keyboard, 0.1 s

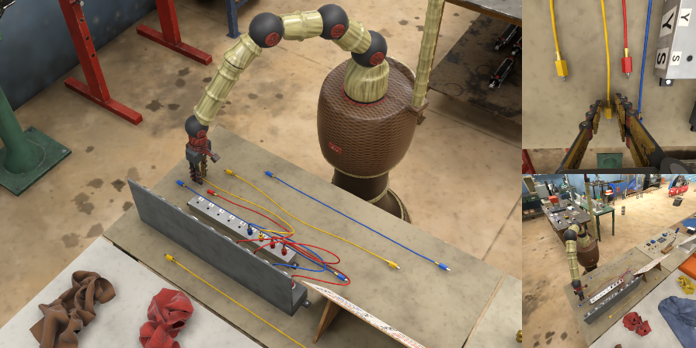R -328 1770 1516, -9 100 5, -57 -1 -82, 27. Base. Camera 1792, -4 76 65, 100 6 0

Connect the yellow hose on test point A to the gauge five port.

> x27
